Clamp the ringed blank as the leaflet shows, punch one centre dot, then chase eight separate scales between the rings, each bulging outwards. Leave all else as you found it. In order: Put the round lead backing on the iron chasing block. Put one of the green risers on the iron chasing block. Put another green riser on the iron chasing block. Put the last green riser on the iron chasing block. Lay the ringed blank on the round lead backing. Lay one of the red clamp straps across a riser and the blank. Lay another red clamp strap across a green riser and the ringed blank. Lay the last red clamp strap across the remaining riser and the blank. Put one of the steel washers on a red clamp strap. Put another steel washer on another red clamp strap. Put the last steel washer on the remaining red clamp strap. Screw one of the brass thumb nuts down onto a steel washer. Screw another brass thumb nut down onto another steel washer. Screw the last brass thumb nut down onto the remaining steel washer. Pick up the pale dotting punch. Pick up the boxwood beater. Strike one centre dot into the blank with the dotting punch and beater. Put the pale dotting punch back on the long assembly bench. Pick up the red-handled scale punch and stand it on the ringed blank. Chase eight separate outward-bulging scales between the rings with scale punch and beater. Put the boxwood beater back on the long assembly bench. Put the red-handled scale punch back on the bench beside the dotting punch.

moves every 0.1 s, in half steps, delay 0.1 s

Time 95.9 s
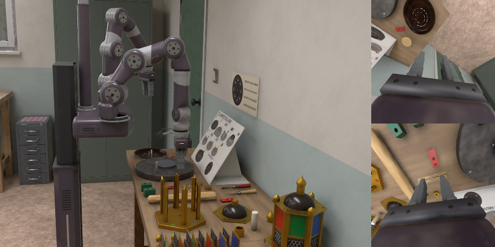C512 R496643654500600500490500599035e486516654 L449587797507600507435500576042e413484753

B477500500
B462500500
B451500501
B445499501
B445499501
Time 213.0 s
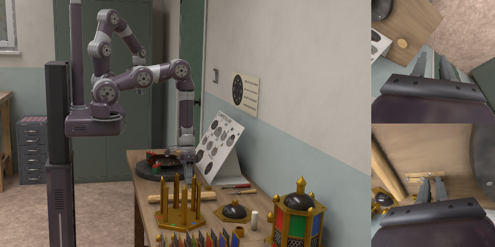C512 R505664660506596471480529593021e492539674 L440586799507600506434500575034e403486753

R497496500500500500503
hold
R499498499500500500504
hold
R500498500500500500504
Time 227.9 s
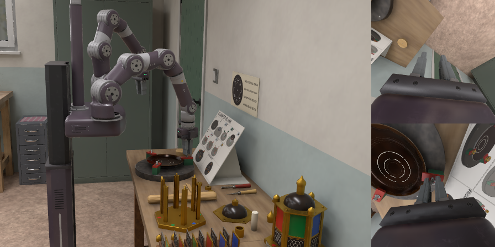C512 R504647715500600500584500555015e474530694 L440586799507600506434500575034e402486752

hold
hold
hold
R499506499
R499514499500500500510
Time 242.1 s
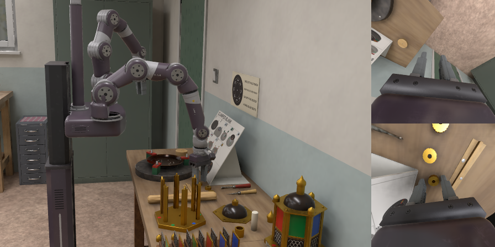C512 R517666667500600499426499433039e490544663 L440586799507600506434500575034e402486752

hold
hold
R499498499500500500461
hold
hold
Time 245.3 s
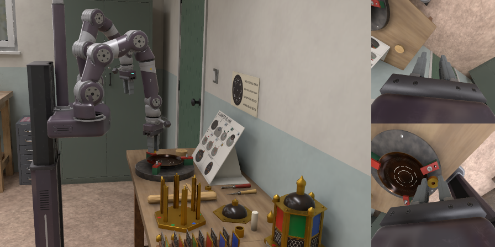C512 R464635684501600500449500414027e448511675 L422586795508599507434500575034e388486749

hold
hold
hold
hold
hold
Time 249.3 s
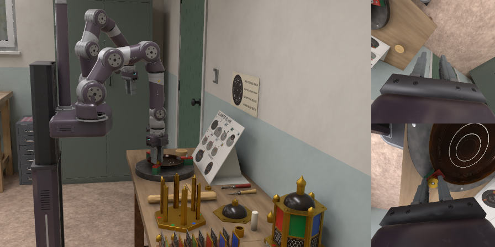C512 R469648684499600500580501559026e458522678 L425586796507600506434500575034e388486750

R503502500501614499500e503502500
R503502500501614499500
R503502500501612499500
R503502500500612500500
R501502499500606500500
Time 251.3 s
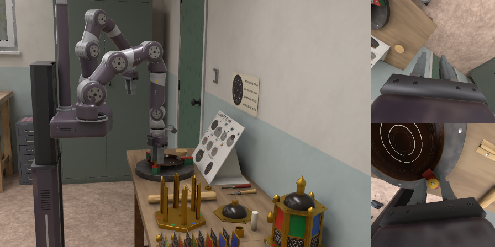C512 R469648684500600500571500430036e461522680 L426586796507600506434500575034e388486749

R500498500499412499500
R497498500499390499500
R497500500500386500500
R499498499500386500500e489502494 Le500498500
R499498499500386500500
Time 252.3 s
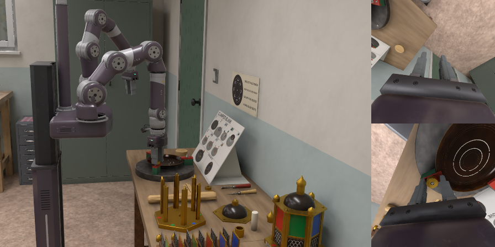C512 R469648684500600500532499595036e461522680 L426586796507600506434500575034e388486749

R497498497499386499500
R496498498499388499500
R497498500499388499500
R499500499499386499500
R500500497497386500500
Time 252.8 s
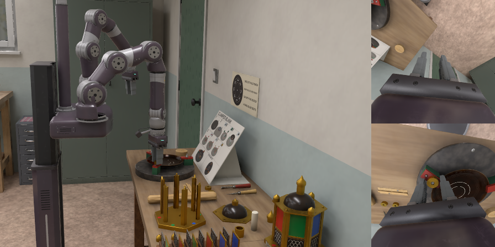C512 R469648684500600501432500573036e461522680 L426586796507600506434500575034e388486749

R499498499499386501500
R499498499500386500500
R499500499500386500500
R499498499499388499500
R499498499499386499500
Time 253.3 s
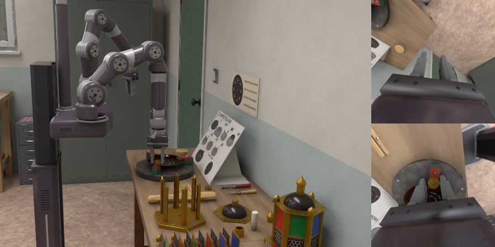C512 R469649684499600500403499476036e462522680 L426586796507600506434500575034e388486749

R499498499500386500500
R499500499500388500500
R499498499499396499465
R499498499499434499500
R500498500501486499500
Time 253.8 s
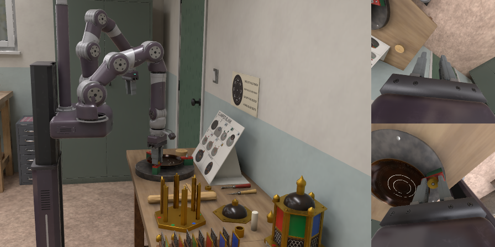C512 R469649684500600499461499408027e462522680 L426586796507600506434500575034e388486749

R500498500503546500500
R500498500501592501500
R500498500500610500500
R501498501501614499500
R501498501501614499500
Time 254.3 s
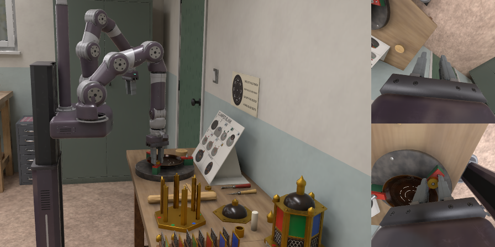C512 R469649684500600500409500460027e461522680 L426586796507600506434500575034e388486749

R501498501500616500500
R501498501501616501500
R501498501503614500500
R501498501501614499500
R501498501501616499500
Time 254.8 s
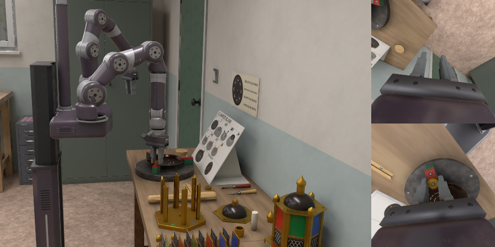C512 R469649684499600500420500561027e461522680 L425586796507600506434500575034e388486749

R501498501501616499500
R501498501501616499500
R501498501501614499500
R501498501501614499500
R503498500503614500500
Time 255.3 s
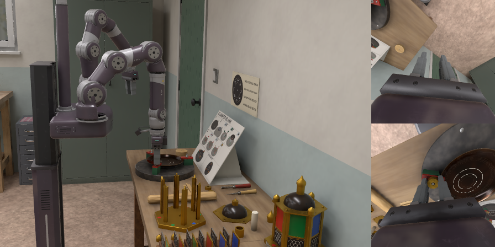C512 R469649684500600500516501599027e460522680 L426586796507600506434500575034e388486749

R503498500503614500500
R503498500501614499500
R501498501501612499500
R503498500501602499500e490502495 Le500498500
R503498500501592499500
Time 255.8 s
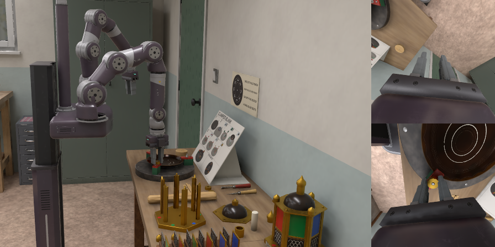C512 R469649684499600500593501537027e460522679 L426586796507600506434500575034e388486749

R503498500501594499500
R503498500500604500500
R503498500500612500500
R501498499500614500500
R501498499500590497500
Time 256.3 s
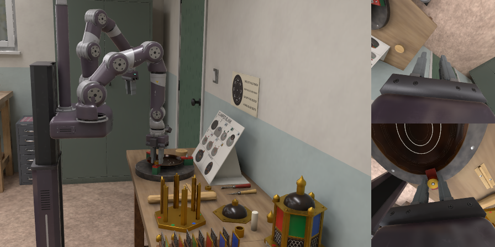C512 R469649684499600500582500443027e462522680 L426586796507600506434500575034e388486749

R500498500500548497500
hold
R500498500500500500500
hold
hold
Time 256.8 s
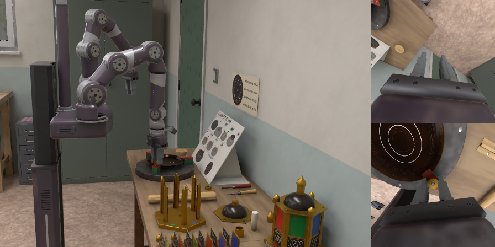C512 R469649684500600499569500427027e461522680 L426586796507600506434500575034e388486749

hold
R500498500500498500510
R500498500500490500509
R499498499500452500500
R499498499500410500500
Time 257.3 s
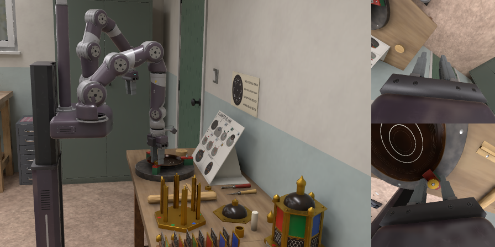C512 R469649684500600499579500439036e462522681 L426586796507600506434500575034e388486749

R499498499500390500500
R499500499500386500500
R499500499500388500500
R499498499500386500500
R499498499500386500500
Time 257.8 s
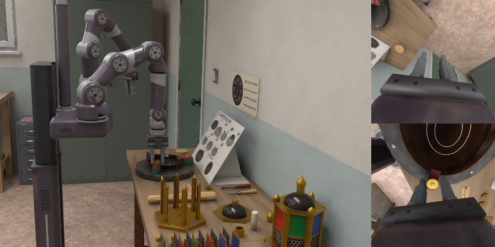C512 R469649684500600500592500538036e462522680 L426586796507600506434500575034e388486749

R499498499499386499500
R499498499499388499500e506498503 Le500502500
R499498499499386499500
R499498499499386499500
R499498499499386499500
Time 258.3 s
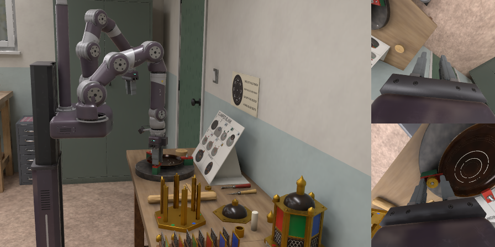C512 R469649684500600500510500600036e461522680 L426586796507600506434500575034e388486749

R497498497500388500500
R499498499500388500500
R499500499499386499500
R499500499499386499500
R499498499499386499500
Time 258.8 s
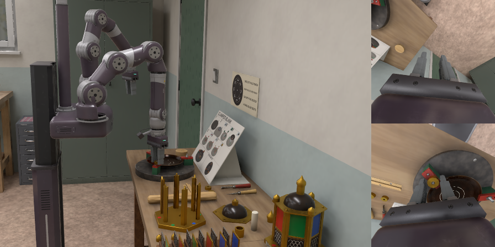C512 R469649684500600501418500557036e461522680 L426586796507600506434500575034e388486749

R499498499499386499500
R499498499499386499500
R499498499499388501500
R499498499499388501500
R499498499499386499500
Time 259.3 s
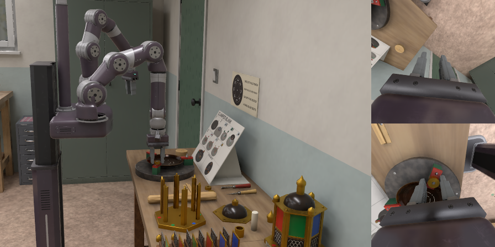C512 R469649684499600500410499455036e462522680 L426586796507600506434500575034e388486749

R499498499500386497500
R499498499500396500464
R499498499500436500500
R501498501500486500500
R500498500500544500500
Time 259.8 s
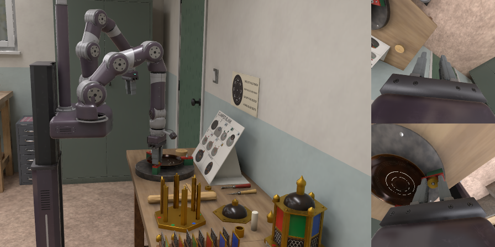C512 R469648684499600499461499408027e462522680 L425586796507600506434500575034e388486749

R500498500501590499500
R500498500501614499500
R501498501503616500500
R501498501503616500500
R501498501501614499500
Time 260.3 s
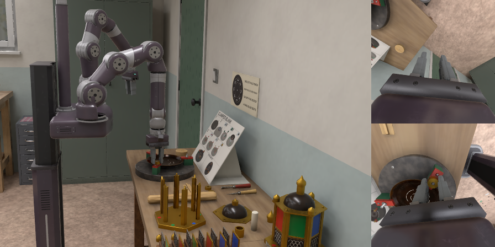C512 R469649684499600500405499469027e461522680 L426586796507600506434500575034e388486749

R501498501500614500500
R501498501501616501500
R501498501503616500500
R501498501501616499500
R501498501501614499500
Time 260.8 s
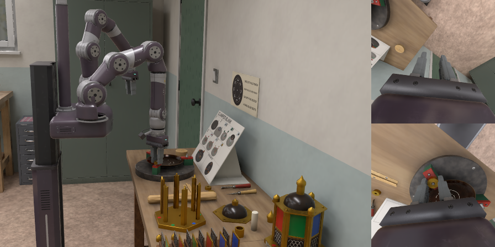C512 R469649684499600500435500576027e461522680 L425586796507600506434500575034e388486749

R501498501501616499500
R503498500501614499500
R503498500501614499500
R503498500501616499500
R503500500501616499500
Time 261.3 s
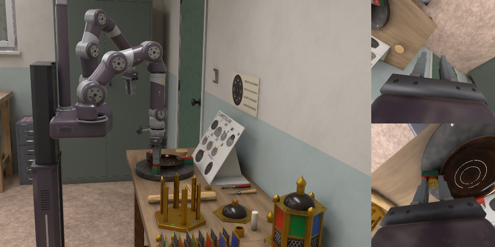C512 R469649684499600500525500597027e461522680 L425586796507600506434500575034e388486749

R503500500501614499500
R503500500501616499500
R503500500501616499500
R503500500501614499500
R503500500501614499500
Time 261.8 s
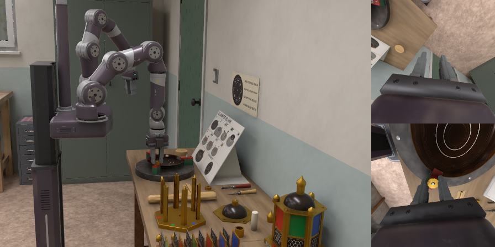C512 R469649684500600500599500514027e461522680 L425586796507600506434500575034e388486749

R501500499501614499500
R501500499500614500500
R501500499500606500500
R501498499500566500500
hold
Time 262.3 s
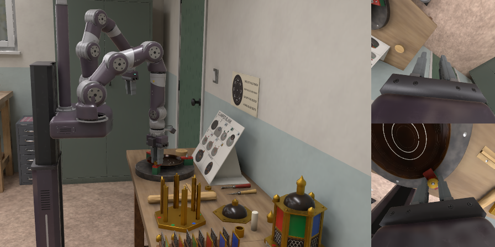C512 R469649684500600499571500429027e461522680 L425586796507600506434500575034e388486749

hold
R500498500501500499500
hold
hold
R501498499500498500500
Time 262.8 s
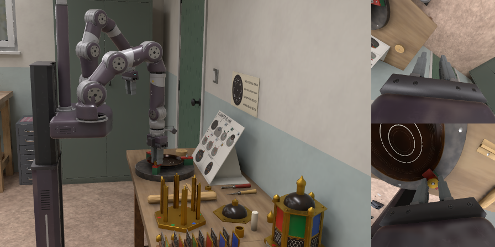C512 R469649684500600500569500428027e461522680 L426586796507600506434500575034e388486749

hold
hold
R499498499500500500500
hold
hold
hold
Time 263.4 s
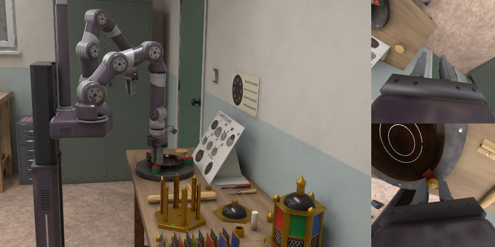C512 R469649684500600500569500428027e461522680 L426586796507600506434500575034e388486749

R500498500500498500510
R500498500500490500509
R500500500501452499500
R499500499500410497500
R499498499499390499500
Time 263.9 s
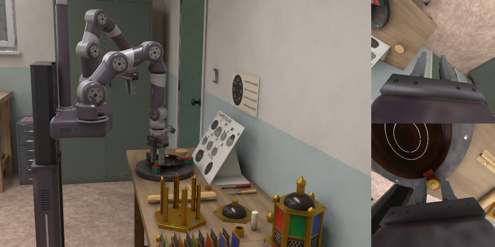C512 R469649684500600500590500456036e461522680 L426586796507600506434500575034e388486749

R499498499499386501500
R499498499500386500500
R499498499500388500500
R499498499499386499500
R497500497499386499500
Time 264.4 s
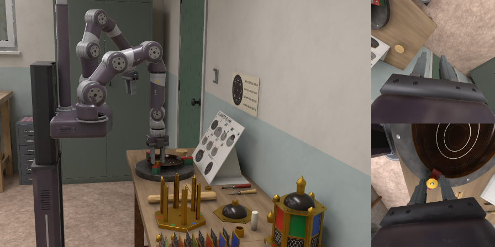C512 R469649684500600500582500557036e461522680 L426586796507600506434500575034e388486749

R499498499500386500500
R499498499500386500500e485502490 Le500498500
R499498499500388500500e481504488 Le500496500
R499498499500386500500
R499498499500386500500e493502496 Le500498500
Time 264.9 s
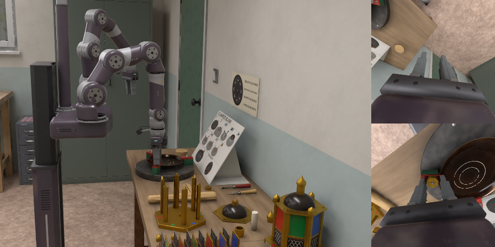C512 R469648684500600500489500599036e459522679 L425586796507600506434500575034e388486750

R499500499500386500500e489504494 Le500498500
R499498499500386500500
R499498499500386500500e493500496 Le500498500
R499498499500386500500
R499498499500386500500
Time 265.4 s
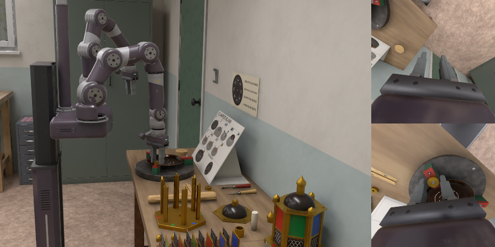C512 R469649684500600500408500538036e456523677 L426586796507600506434500575034e389486750

R499498499499386499500
R497500497499386499500
R497500497499384499500e496502498 Le500498500
R499498499500384500500
R499498499500386500500
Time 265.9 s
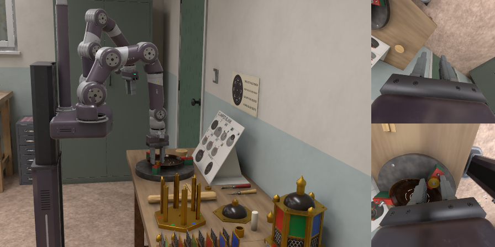C512 R469648684500600500422500437036e456523677 L426586796507600506434500575034e389486750

R499498499499394499464
R499498499499434499500
R501498501500486500500
R501498501500544500500
R500498500501590499500
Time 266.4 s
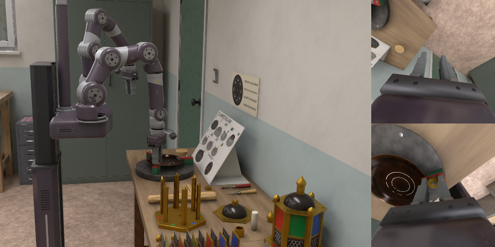C512 R469649684499600499450499413026e456523677 L426586796507600506434500575034e389486750

R501498501501612499500
R501498501501616499500
R501498501503614500500
R501498501503616500500
R501498501501616499500e504500502
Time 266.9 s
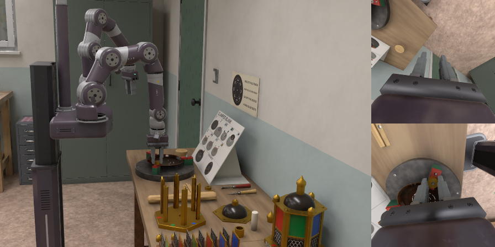C512 R469649684499600500400499500026e456523677 L425586796507600506434500575034e389486750

R501498501500616500500
R501498501500616500500
R501498501501616499500
R501498501501616499500e504500502
R501498501501614499500
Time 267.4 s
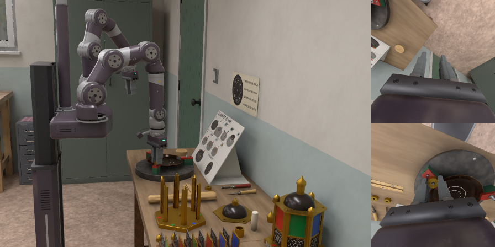C512 R469649684500600500453500588026e458522678 L426586796507600506434500575034e389486750

R501498501501614501500
R501498501501616501500
R503498500500616500500
R503498500500616500500
R503498500501616499500
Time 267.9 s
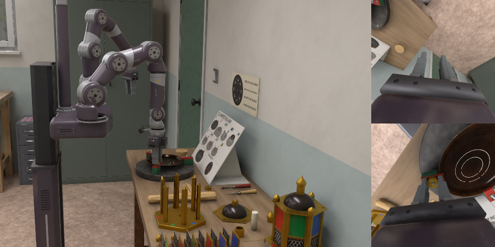C512 R469649684500600500555501583026e461522680 L426586796507600506434500575034e389486750

R503498500501612499500
R503498500501612499500
R503498500501612499500
R499498499500486500500
hold
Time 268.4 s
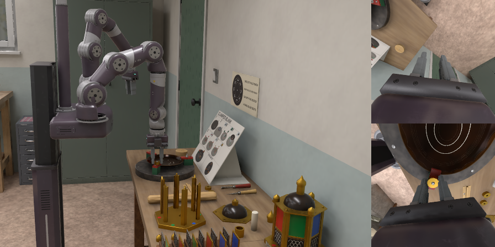C512 R469649684500600499595500530027e461522680 L426586796507600506434500575034e389486750

hold
hold
hold
R499498499500518500500 L515510481500496500512
R499498499500540500500 L534522460500492500500
R499498499501558499500 L550534442499490501500
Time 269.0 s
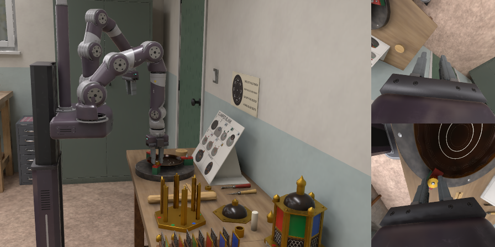C512 R469649684500600499594501534027e462522680 L428588794507600507432500574046e390486750

R499500499501564499500 L561540431497488500500
R499500499500554500500 L566544424497486500500
R499498499501538501500 L567546423496486498500
R499498499500522500500 L569548421496486498500
R499498499500508500513 L569546421496486498500
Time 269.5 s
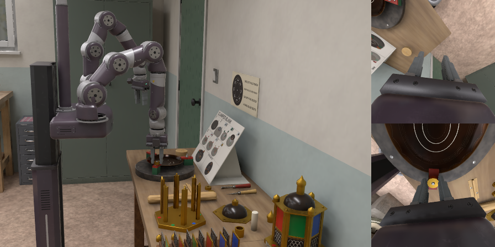C512 R469649684499600500599501489027e461522680 L444600776504600506424499565046e404490753

L567546420496484498500
L563542424496486498500
R499500499 L539528452497492497500
hold
hold
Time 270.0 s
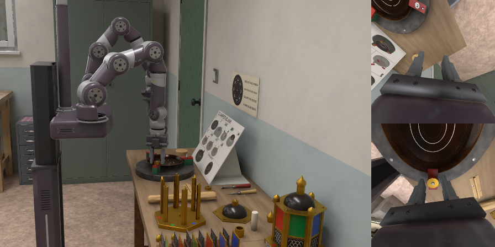C512 R469649684499600500599501487041e461522680 L459610759503600505418500557046e418495750

hold
hold
hold
hold
hold
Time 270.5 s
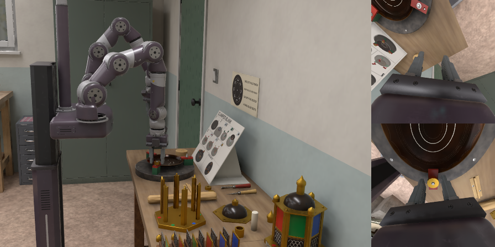C512 R469649684500600500599500487041e461522680 L458609760504600504418501557046e418495750

Re507498504
R497488500e497492500 L509506486500498500500
R497466497 L535524458499492501500
R498446486500492500500e482448481 L558540434499486501500e536520488
R497434459499476499500 L566546424499486501500
